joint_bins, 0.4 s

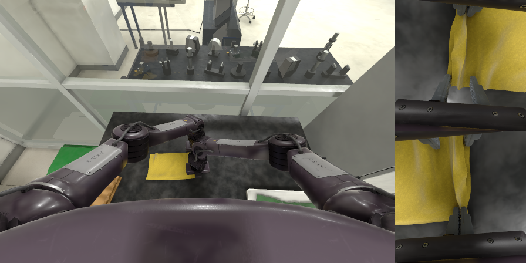R joints 50 10 -101 70 -57 -31 141, 356 -1 815, 0 0 -100, 7 -100 0, 2. L joints 55 -4 -101 37 -58 -15 -45, 474 9 815, -1 3 -100, -7 100 3, 36. Torso joints 926. Base. Head 0 58. Camera 125 -1 1622, 53 0 -85, 0 -100 0

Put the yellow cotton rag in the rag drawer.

128 128 128 127 128 128 128 3 126 125 127 122 130 130 125 83 128 128 128 128 128 128
